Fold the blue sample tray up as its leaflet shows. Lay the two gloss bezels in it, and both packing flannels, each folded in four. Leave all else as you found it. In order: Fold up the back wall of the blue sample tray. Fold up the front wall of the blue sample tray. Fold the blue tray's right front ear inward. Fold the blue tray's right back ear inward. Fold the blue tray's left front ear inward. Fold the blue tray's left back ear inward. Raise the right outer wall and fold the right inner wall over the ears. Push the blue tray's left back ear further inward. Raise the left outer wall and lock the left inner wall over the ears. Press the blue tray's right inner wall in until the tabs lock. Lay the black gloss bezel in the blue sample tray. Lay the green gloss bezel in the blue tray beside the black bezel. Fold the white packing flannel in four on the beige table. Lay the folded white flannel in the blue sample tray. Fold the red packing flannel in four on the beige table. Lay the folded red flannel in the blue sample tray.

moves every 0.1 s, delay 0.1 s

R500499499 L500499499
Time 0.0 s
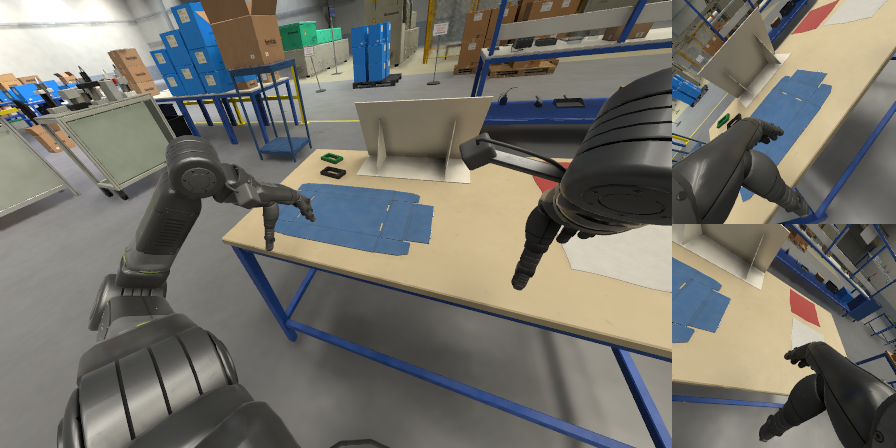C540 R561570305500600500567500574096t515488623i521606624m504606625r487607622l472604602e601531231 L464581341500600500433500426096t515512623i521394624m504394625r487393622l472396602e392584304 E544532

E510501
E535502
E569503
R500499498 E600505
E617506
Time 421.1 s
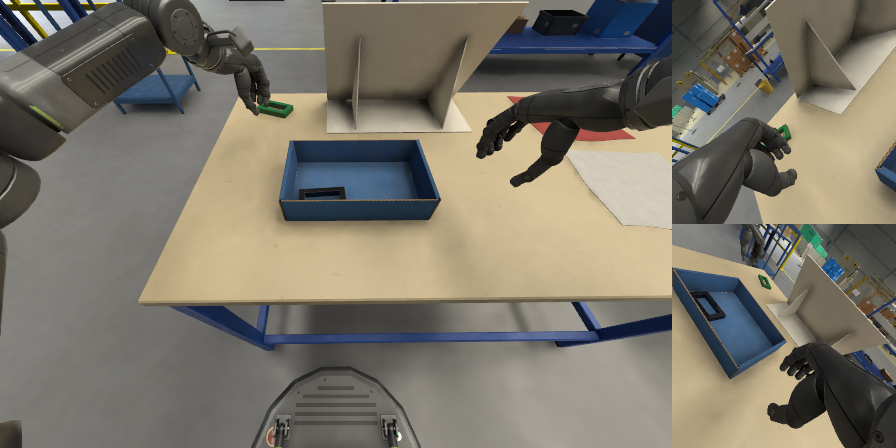C555 R565560320496600508456491589051t515514624i521580625m504580625r487581622l473583610e632549250 L452569384505599513468513406022t515472624i521434626m504435625r487434621l473432610e405539287 E500539

L490502512501502500500
L496500504
hold
hold
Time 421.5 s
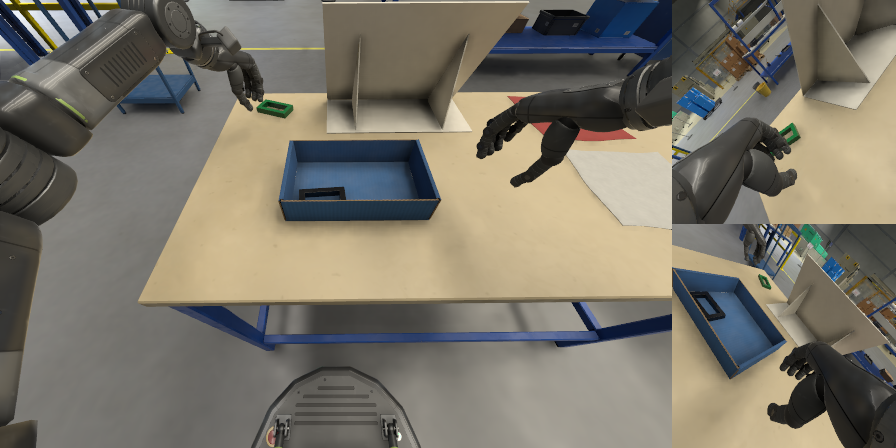C555 R565560320496600508456491589051t515514624i521580625m504580625r487581622l473583610e632549250 L447571391505599513464514408022t515472624i521434626m504435625r487434621l473432610e410541290 E500539

hold
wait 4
L498499498
L497499497500499500500 B500500498
L494499496 B500500496
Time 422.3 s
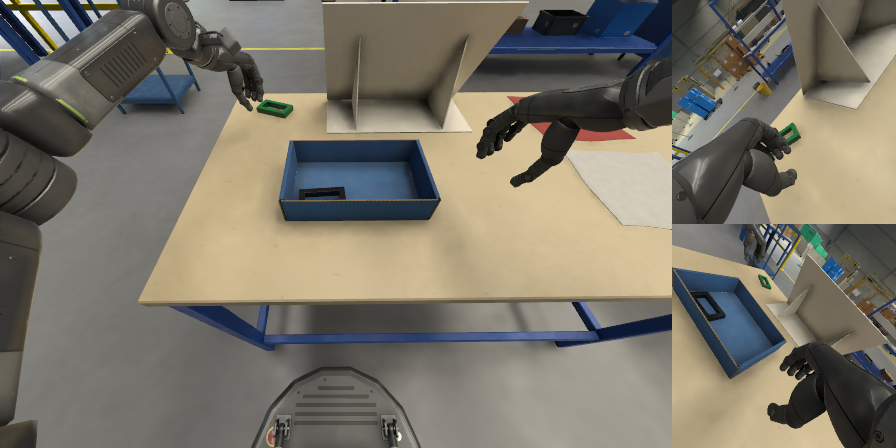C555 R565560320496600508456491589051t515514624i521580625m504580625r487581622l473583610e632549250 L446571391505599513464514408022t515472624i521434626m504435625r487434621l473432610e410541290 E500539

L491498495500498500500 B501500494
L487498495e492497496 B501501492
L485499494500498500500 B501501490
L482499493500497500500 B500501488
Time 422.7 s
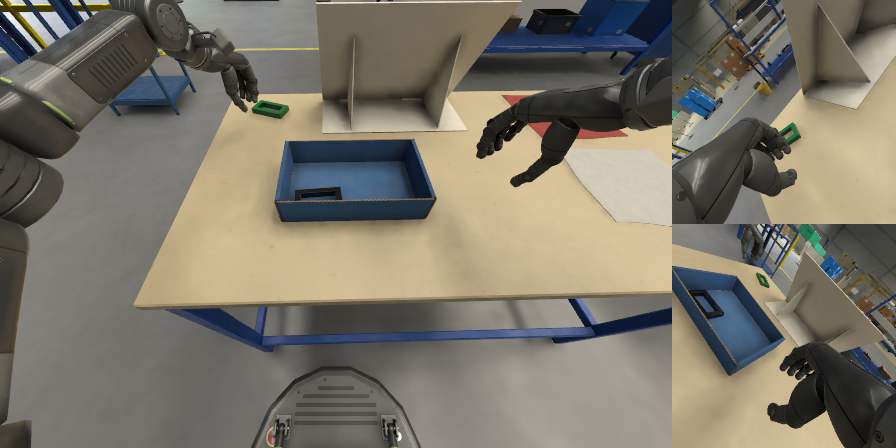C555 R565560320496600508456491589051t515514624i521580625m504580625r487581622l473583610e632549250 L443571390505599513466514407022t515472624i521434626m504435625r487434621l473432610e407540288 E500539

L480498491500497500500 B501500486
L478498490500497500500 B501500484
L476499489500497500500 B501501482
L474500489500496500500 B501501481
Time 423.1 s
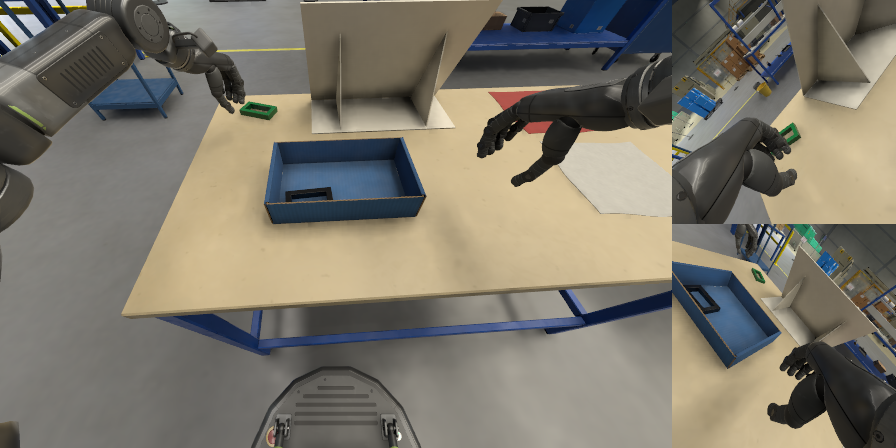C555 R565560320496600508456491589051t515514624i521580625m504580625r487581622l473583610e632549251 L435571387504599513470514406022t515472624i521434626m504435625r487434621l473432610e401540284 E500539

L471499487500495500500 B502501480
L470499486500495500500 B502501479
L470499485500495500500 B502501478
L468499483500495500500e479499482 B502501476
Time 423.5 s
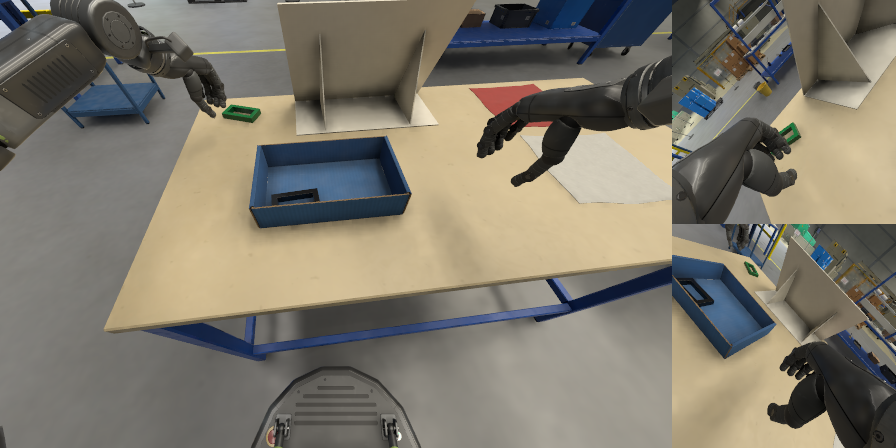C555 R565560320496600508456491589051t515514624i521580625m504580625r487581622l473583610e632549251 L425571382503599514476514404022t515472624i521434626m504435625r487434621l473432610e393541279 E500539

L467498482500495500500 B502501476
L467499482500495500500 B501501475
L467498481500495500500 B501501475
L468499480500494500500 B502501475
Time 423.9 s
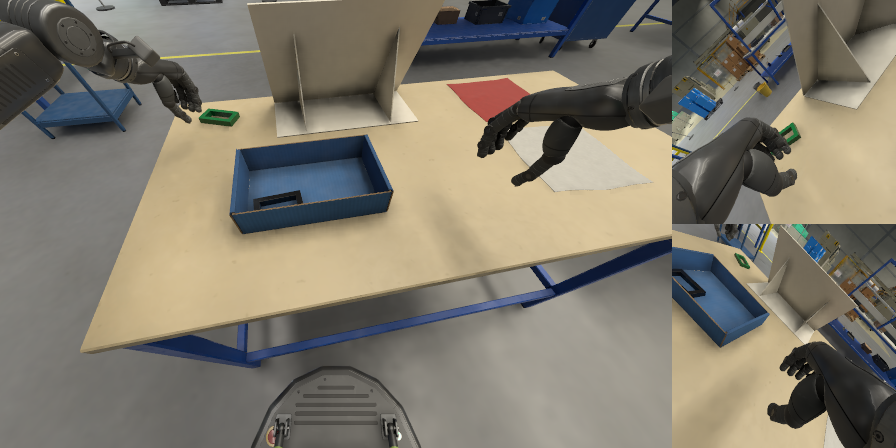C555 R565559320496600508456491589051t515514624i521580625m504580625r487581622l473583610e632549251 L412571375502599514483514403022t515472624i521434626m504435625r487434621l473432610e385541271 E500539

L468499479500494500500 B502502475
L468500480500494500500 B502502475
L469499479500495500500 B502501475
L470498478500495500500e485499477 B502501476
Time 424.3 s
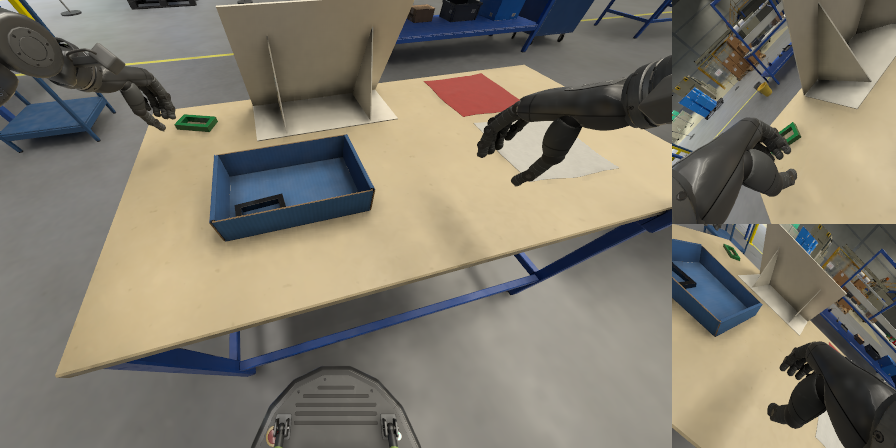C555 R565559320496600508456491589051t515514624i521580625m504580625r487581622l473583610e632549251 L400571368501599514490515402022t515472624i521434626m504435625r487434621l473432610e378542262 E500539

L472498478499495500500 B502501476
L473498479499495500500 B501501477
L473499480500495500500 B501501478
L475499480500496500500 B501501479
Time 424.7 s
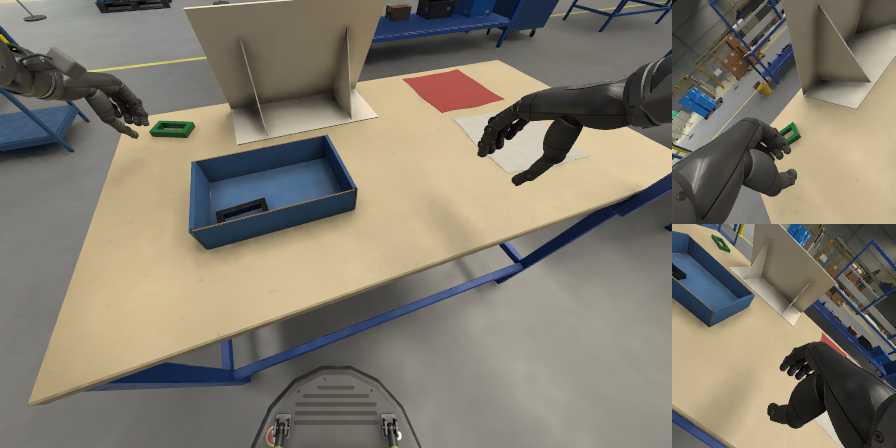C555 R565559320496600508456491589051t515514624i521580625m504580625r487581622l473583610e632549251 L389570359500599514497514401022t515472624i521434626m504435625r487434621l473432610e373542253 E500539

L478499481500496500500 B502501481
L480499482500496500500 B502501482
L482499484500497500500 B501501484
L484499485500497500500 B501501485
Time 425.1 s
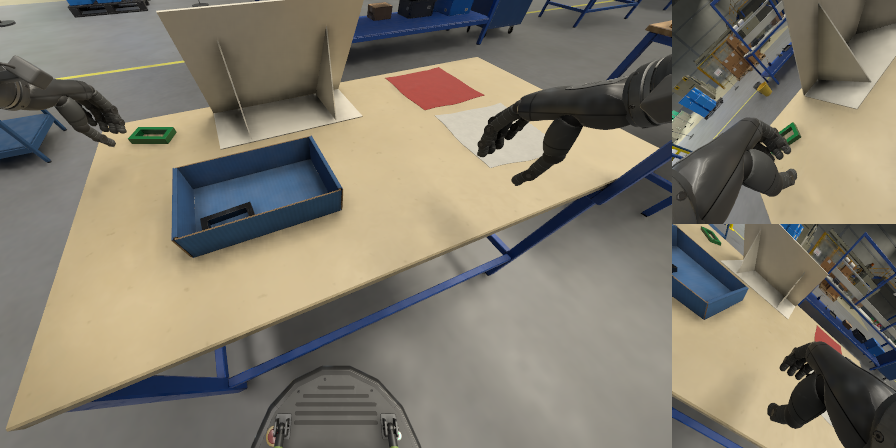C555 R565559320496600508456491589051t515514624i521580625m504580625r487581622l473583610e632549251 L381570352500599514502514401022t515472624i521434626m504435625r487434621l473432610e369544246 E500539

L486498486500497500500 B501500487
L489498488 B501500489
L490499490500498500500 B500500491
L493499492 B500501494
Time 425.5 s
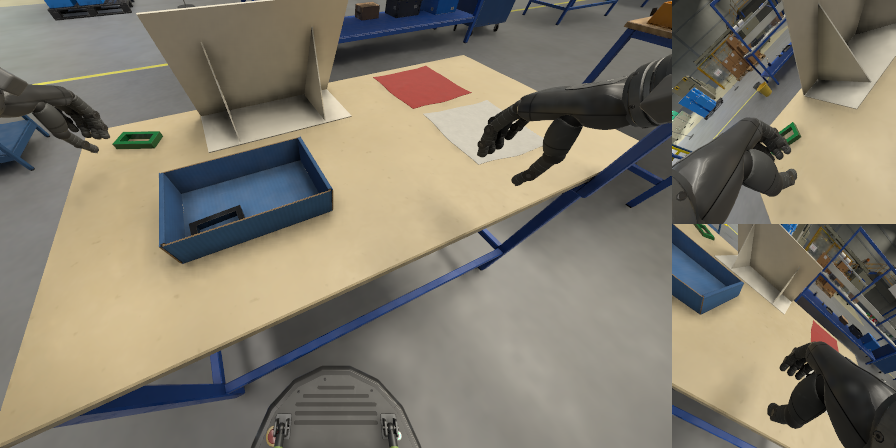C555 R565559320496600508456491589051t515514624i521580625m504580625r487581622l473583610e632549251 L376570348499599514505514401022t515472624i521434626m504435625r487434621l473432610e367545241 E500539

L494499494 B500501496
L497498496500499500500 B501500498
hold
hold
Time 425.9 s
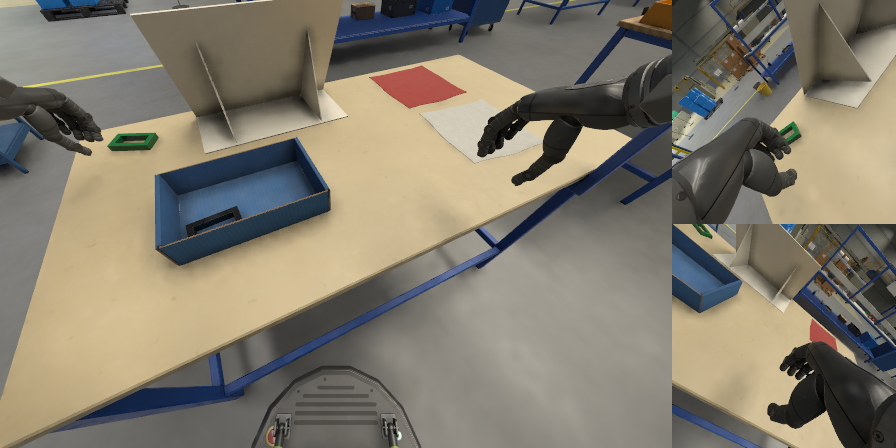C555 R565559320496600508456491589051t515514624i521580625m504580625r487581622l473583610e632549251 L373570346499599514507514401022t515472624i521434626m504435625r487434621l473432610e367545240 E500539

hold
L501499499
hold
hold
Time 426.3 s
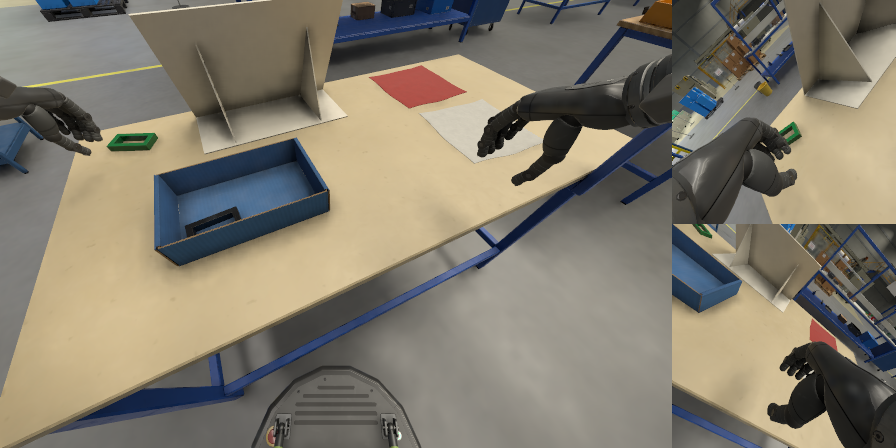C555 R565559320496600508456491589051t515514624i521580625m504580625r487581622l473583610e632549251 L373570346499599514507514401022t515472624i521434626m504435625r487434621l473432610e367545239 E500539

hold
L498500509
L494502520
L491506531
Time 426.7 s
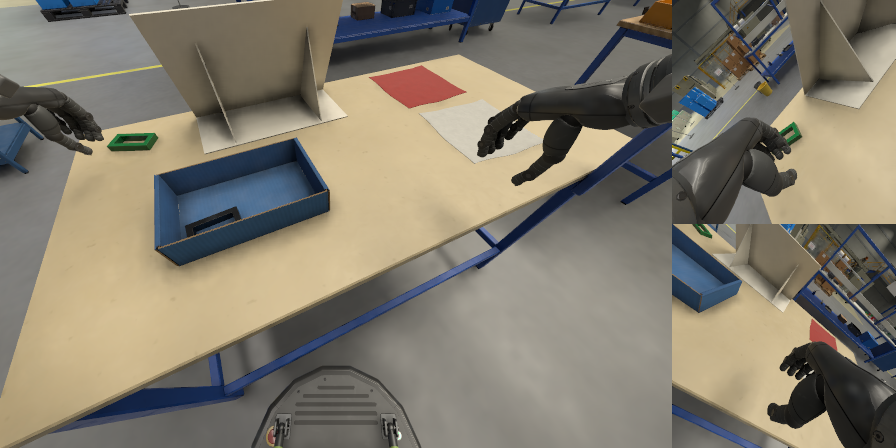C555 R565559320496600508456491589051t515514624i521580625m504580625r487581622l473583610e632549251 L373571348499599514507514401022t515472624i521434626m504435625r487434621l473432610e367545240 E500539

L490508535
L490511536
L490515535
L491520532
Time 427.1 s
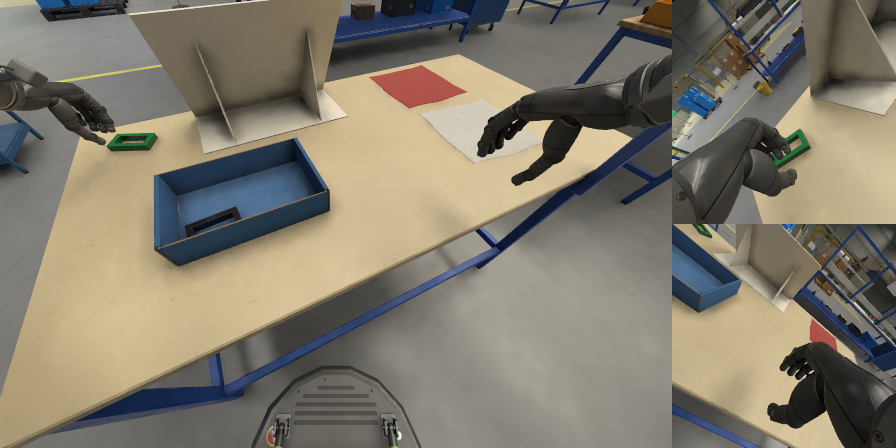C555 R565559320496600508456491589051t515514624i521580625m504580625r487581622l473583610e632549250 L369575361499599514507514401022t515472624i521434626m504435625r487434621l473432610e372545252 E500539

L492523529
L494522521
L496517514
L499509506
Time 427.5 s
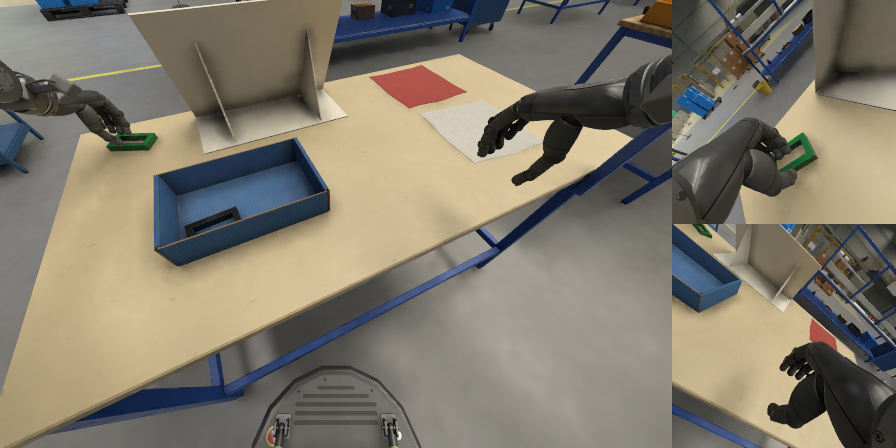C555 R565559320496600508456491589051t515514624i521580625m504580625r487581622l473583610e632549250 L366584371499599514507514401022t515472624i521434626m504435625r487434621l473432610e378547263 E500539

hold
L501499499
hold
hold
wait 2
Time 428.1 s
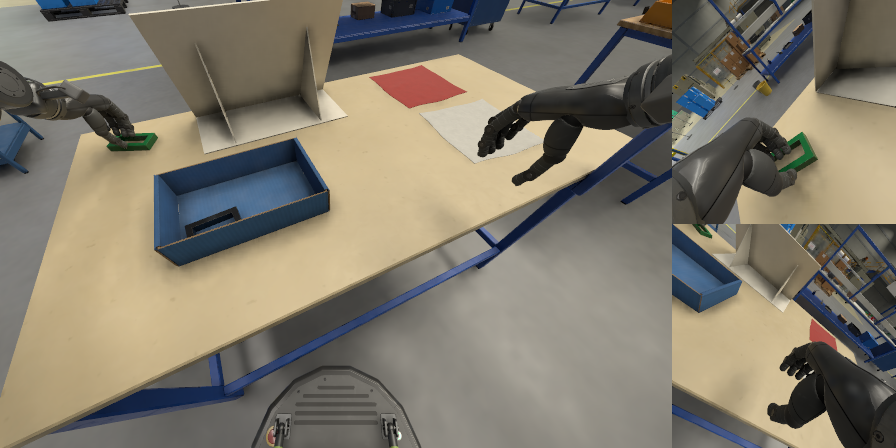C555 R565559320496600508456491589051t515514624i521580625m504580625r487581622l473583610e632549250 L365586373499599514507514401022t515472624i521434626m504435625r487434621l473432610e379548265 E500539

L501498500
L502497500
hold
L501498499
hold
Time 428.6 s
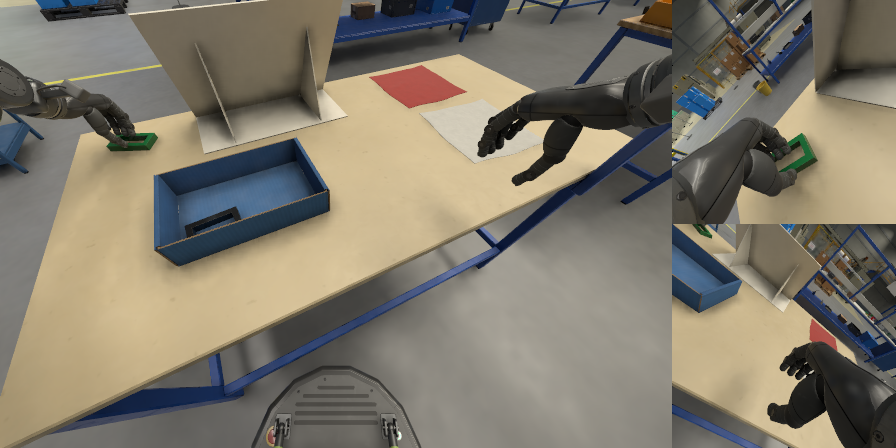C555 R565559320496600508456491589051t515514624i521580625m504580625r487581622l473583610e632549250 L366585373499599514507514401022t515472624i521434626m504435625r487434621l473432610e380548266 E500539

hold
L500500499
L500502498
L500504498
L500505498
L500505499e501499502
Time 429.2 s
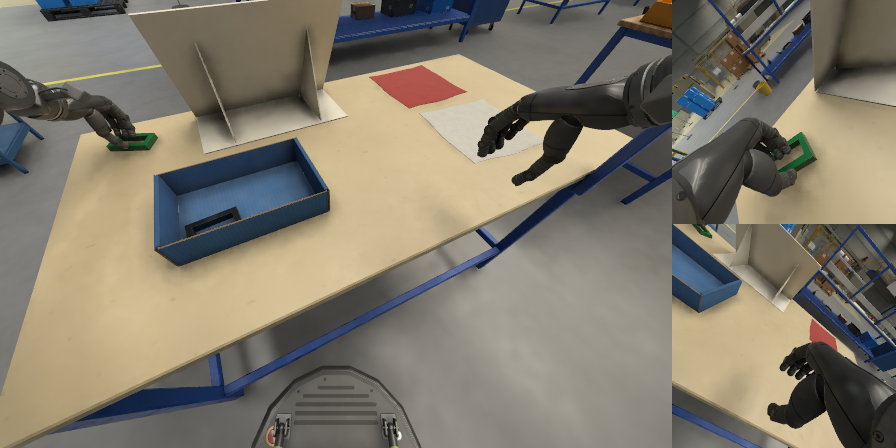C555 R565559320496600508456491589051t515514624i521580625m504580625r487581622l473583610e632549250 L366586373499599514507514401022t515472624i521434626m504435625r487434621l473432610e379549265 E500539

L500505499500501500500
L500504499
L501505499
L500505499
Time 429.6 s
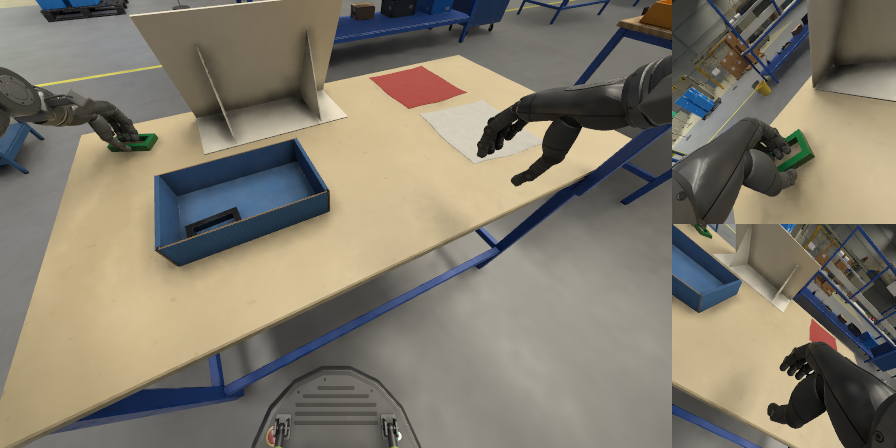C555 R565559320496600508456491589051t515514624i521580625m504580625r487581622l473583610e632549250 L365589373499599514506514401022t515472624i521434626m504435625r487434621l473432610e379549265 E500539

L500503499
hold
hold
hold
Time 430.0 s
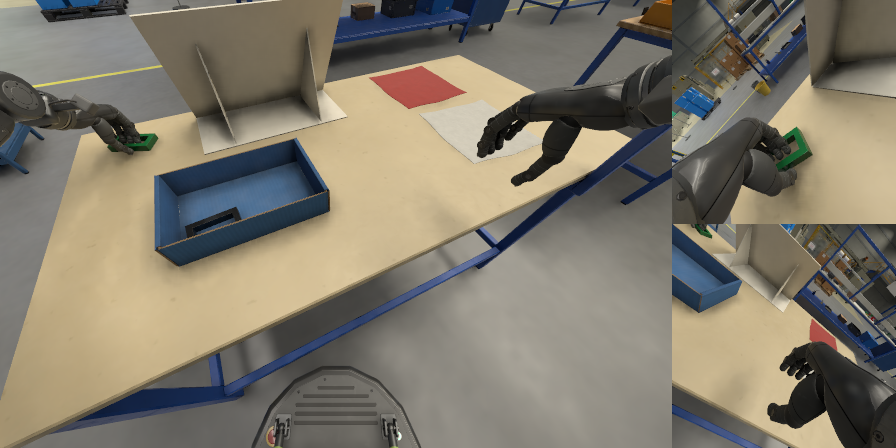C555 R565559320496600508456491589051t515514624i521580625m504580625r487581622l473583610e632549250 L365591373499599514506514401022t515472624i521434626m504435625r487434621l473432610e379550265 E500539

hold
Lt500496500i500505500m500504500r500503500l500504500
Lt500495500i500506500m500505500r500504500l500505500
Li500506500m500505500r500504500l500506500
L501499499500500500500t500495500i500506500m500505500r500505500l500506500
Lt500496500i500506500m500505500r500505500l500506500
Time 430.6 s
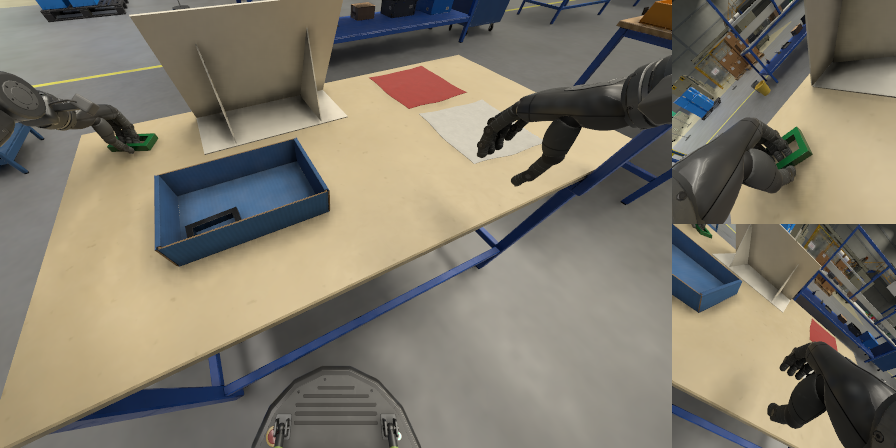C555 R565559320496600508456491589051t515514624i521580625m504580625r487581622l473583610e632549250 L365591373499599514506514401012t515467624i521440626m504440625r487439621l473438610e379550265 E500539

Lt499500500i500503500m500505500r500505500l500506500
Lt500495498i499504498m500501499r500507500l500505499
L500500499t501487496i499506497m500501498r500505500
Lt502480493i499509496m500502498r500502499
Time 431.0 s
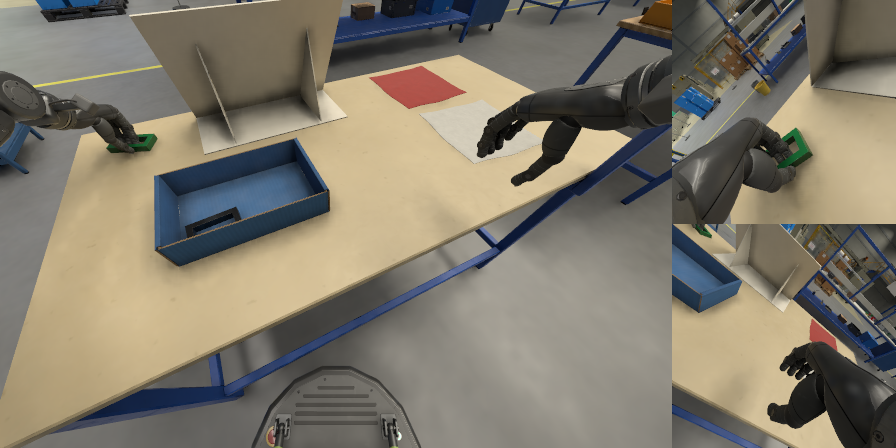C555 R565559320496600508456491589051t515514624i521580625m504580625r487581622l473583610e632549250 L365591373499599514506514401009t515467625i521443626m504443625r487445622l473445609e379550265 E500539

L500499499r501502499
Lt501483494i500511496m500503499
hold
hold
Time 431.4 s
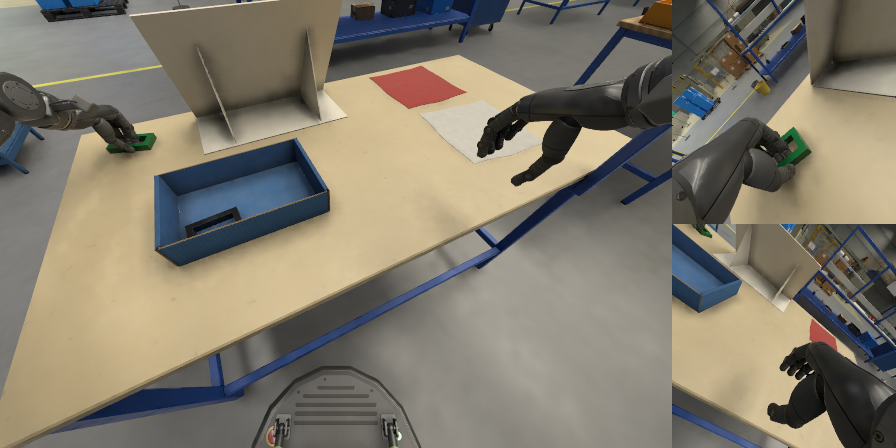C555 R565559320496600508456491589051t515514624i521580625m504580625r487581622l473583610e632549250 L365591373499599514506514401007t516465624i521442626m504443625r488444622l473446609e379550265 E500539

hold
L501493499
L501486498
L504477495500499500500
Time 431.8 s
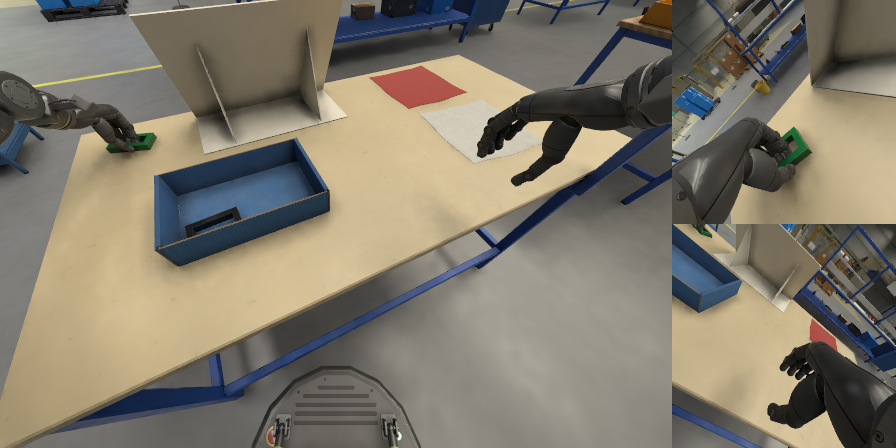C555 R565559320496600508456491589051t515514624i521580625m504580625r487581622l473583610e632549250 L365590373499599514506514401007t516465624i522442626m504443625r488444622l473446609e379550265 E500539

L507472491500498500500
L514468486500497500500
L520467481500496500500
L526468478500496500500
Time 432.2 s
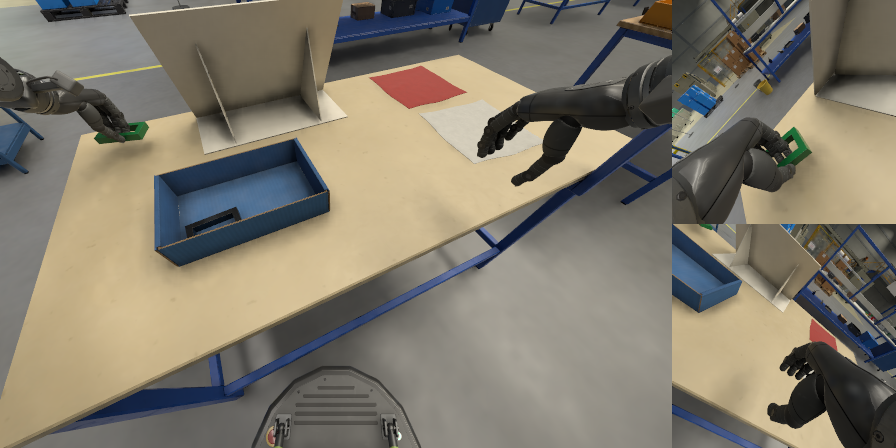C555 R565559320496600508456491589051t515514624i521580625m504580625r487581622l473583610e632549250 L369580369499599514509514401007t516465624i522442626m504443625r488444622l473446609e377546262 E500539

L529471476500496500500
L531475476500497500500e492489485
L534477475500497500500
L535480475500496500500t499484494r500504498
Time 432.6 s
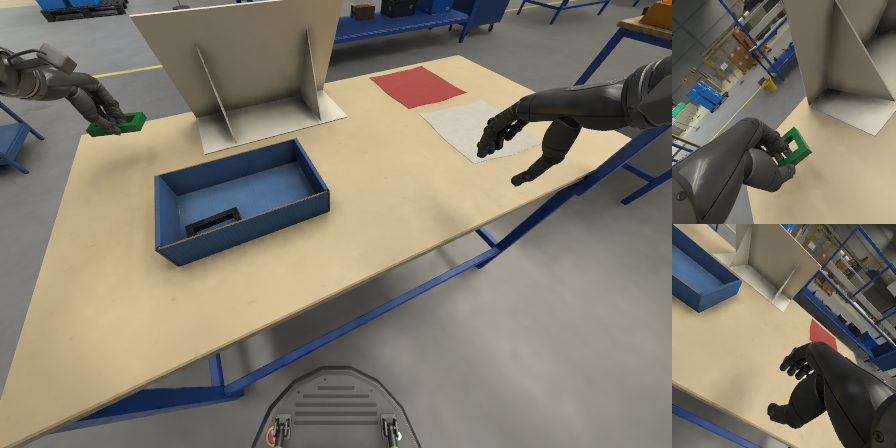C555 R565559320496600508456491589051t515514624i521580625m504580625r487581622l473583610e632549250 L380570361498599514514514402007t516465624i522442626m504443625r488444622l473446609e373543255 E500539

L536484475500496500500
L536486475500496499500
L537487475500497499500
L538489474499497500500
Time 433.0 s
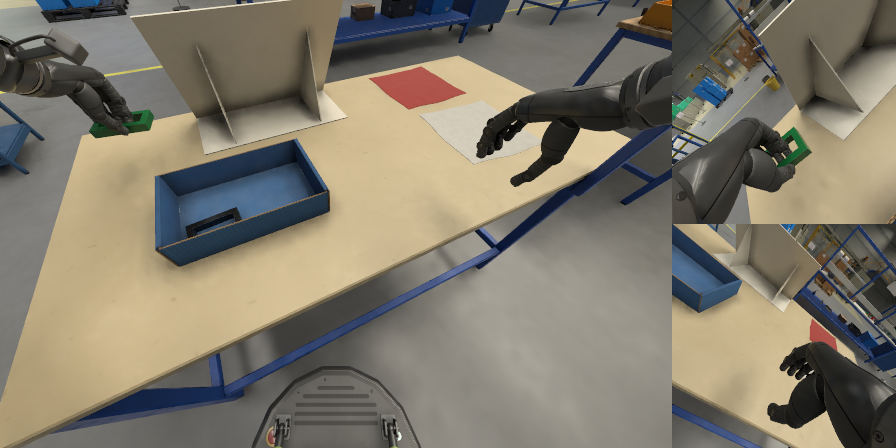C555 R565560320496600508456491589051t515514624i521580625m504580625r487581622l473583610e632549250 L394564352497599514520515403007t516465624i522442626m504443625r487445622l473446609e371541251 E500539

L537492474499497500500
L538494474499496500500
L538496475500496500500e502492503
L539500475500496500500
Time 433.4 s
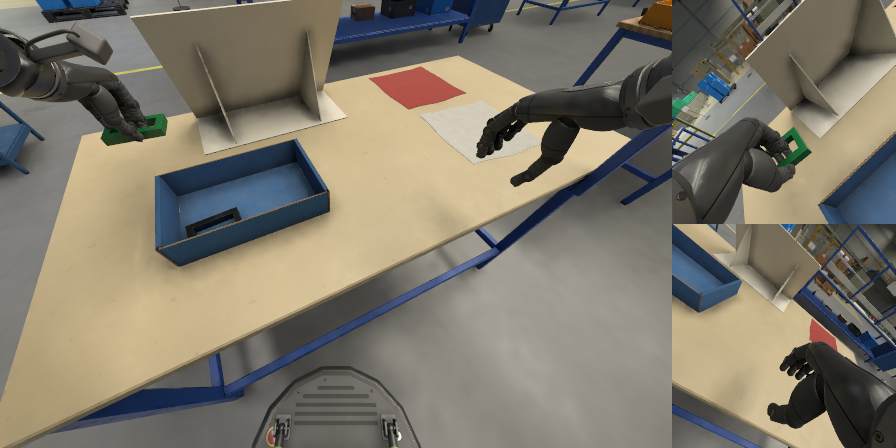C555 R565560320496600508456491589051t515514624i521580625m504580625r487581622l473583610e632549251 L408561342496599514524514404007t516465624i522442626m504443625r487445622l473446609e371540250 E500539

L538503475500497500500
L538507475500497500500
L537511476499497500500
L534518477499496499500
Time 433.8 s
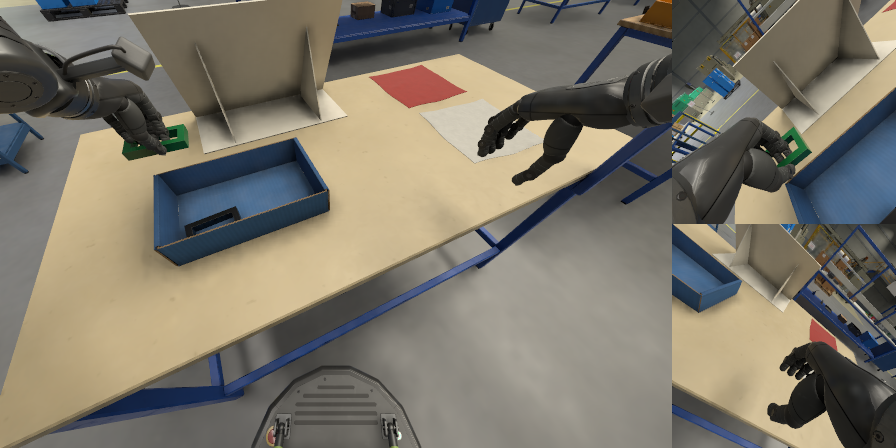C555 R565559320496600508456491589051t515514624i521580625m504580625r487581622l473583610e632549250 L423563333496599514529515405007t516465624i522442626m504443625r487445622l473446609e372537252 E500539

L531524480500496499500
L524533484500496500500e507503513
L518537489500497500500
L509533493499497500500
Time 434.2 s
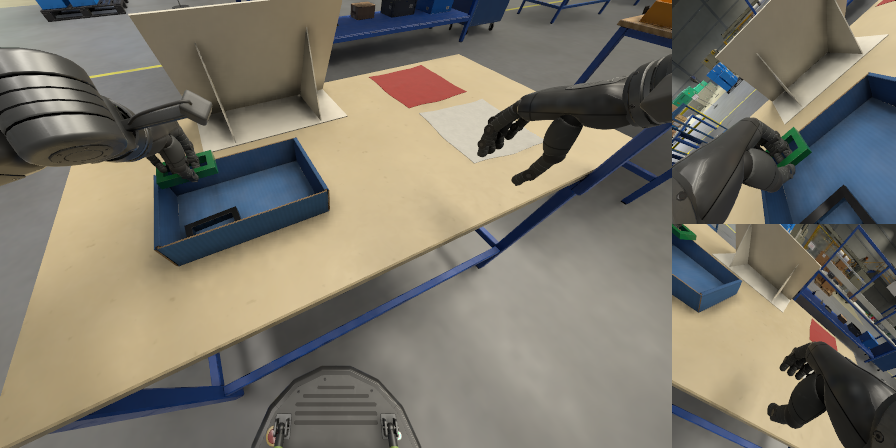C555 R565559320496600508456491589051t515514624i521580625m504580625r487581622l473583610e632549251 L434574326495599514534514407007t516465624i522442626m504443625r487445622l473446609e375538257 E500539

L504527496
L501524498
L500522499
L500515499
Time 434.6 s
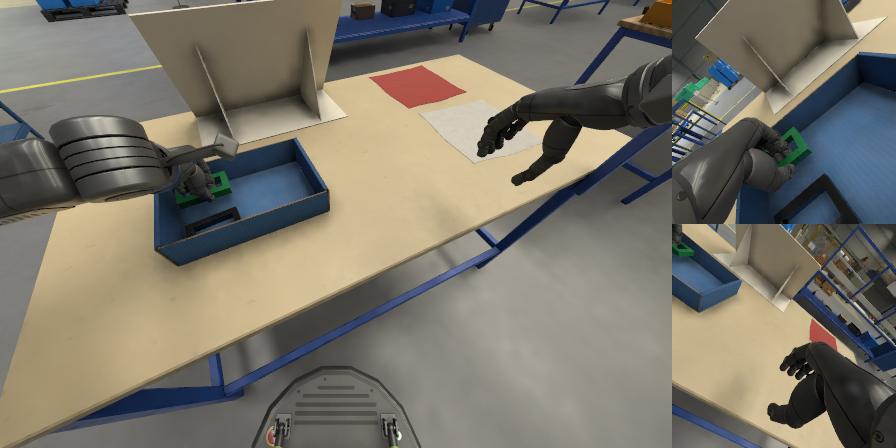C555 R565559320496600508456491589051t515514624i521580625m504580625r487581622l473583610e632549250 L436585325495599513536514408007t516465624i522442626m504443625r487445622l473446609e376541260 E500539

hold
Lt498484494m501502499
hold
hold
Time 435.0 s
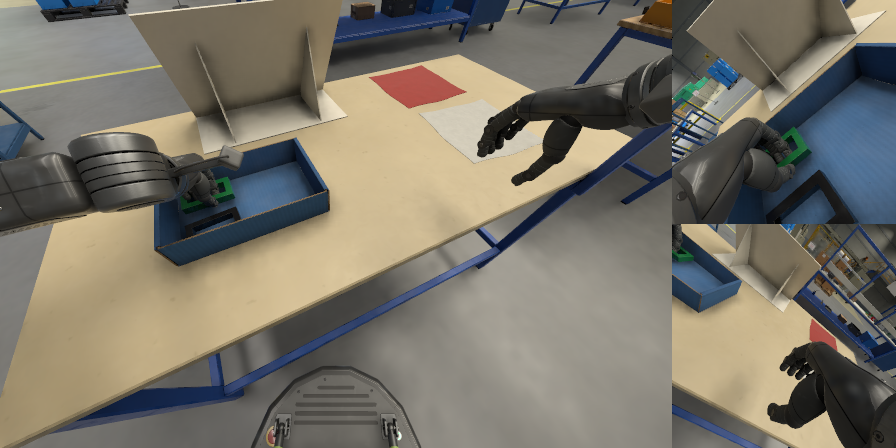C555 R565559320496600508456491589051t515514624i521580625m504580625r487581622l473583610e632549250 L436588325495599513536514408007t516465624i522442626m504443625r487445622l473446609e376543260 E500539

hold
hold
L498499500
hold
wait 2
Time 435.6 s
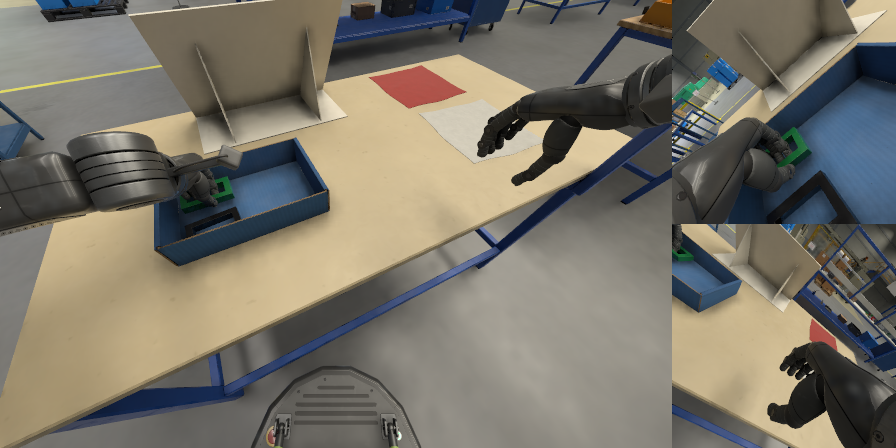C555 R565559320496600508456491589051t515514624i521580625m504580625r487581622l473583610e632549250 L435588325495599513536514408007t515465624i522442626m505443625r487445622l473446609e376543260 E500539

hold
L500501499501499500500
L500504499m500501500r501504498
L500506498
L500506498
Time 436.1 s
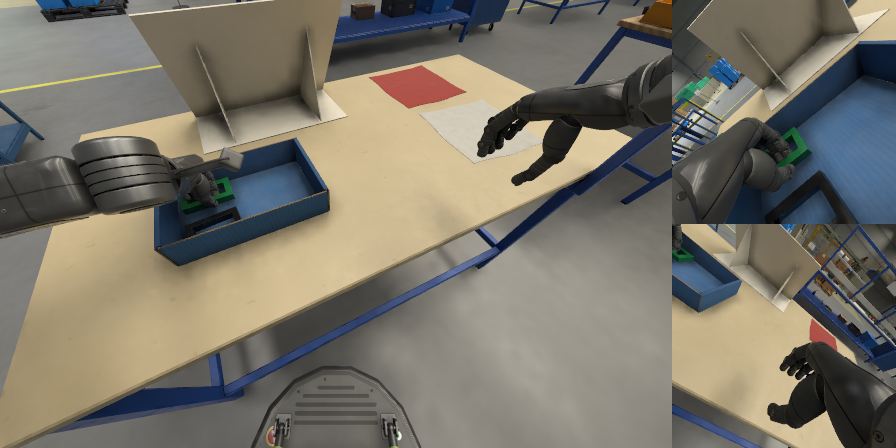C555 R565559320496600508456491589051t515514624i521580625m504580625r487581622l473583610e632549250 L435589325495599513537514408007t515465624i522442626m505443625r487445622l473446609e376543260 E500539

L500504499
L500502499
L500499499
hold
hold
